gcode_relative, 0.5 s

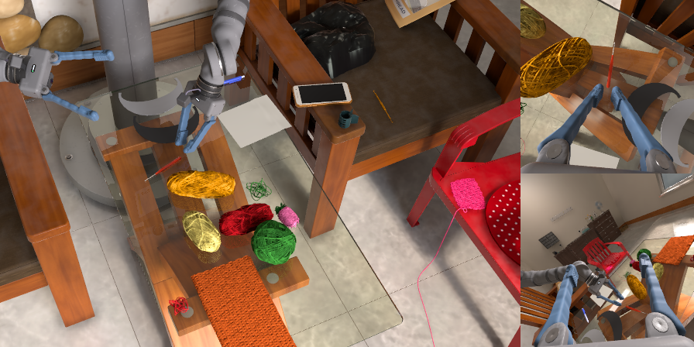R 454 -257 331, 68 73 -7, 66 -65 -39, 124. L 482 -77 48, 7 -45 -89, -99 -15 0, 16. Camera 1523 -622 1465, -48 37 -80, 56 83 4

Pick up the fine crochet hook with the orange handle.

T2 G91 G1 X3.3 Y-31.1 Z-26.6 A-2.2 B-0.4 C0.1 S16.3
